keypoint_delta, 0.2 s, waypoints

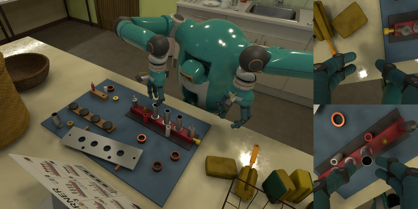R 10 527 614, -1 100 1, -39 -1 92, 31, tips 0 -25 145, 12 24 147, -12 23 146. L 266 493 474, 0 100 0, -69 0 73, 32, tips 0 25 145, 12 -24 147, -12 -24 147. Base. Camera 683, 2 67 74, 100 -2 0

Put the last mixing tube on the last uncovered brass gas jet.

R500500500502500496498500504t500500500i500499500m500500500 L500500500497500503503500497t500500500i500500500m500500500 B500498509
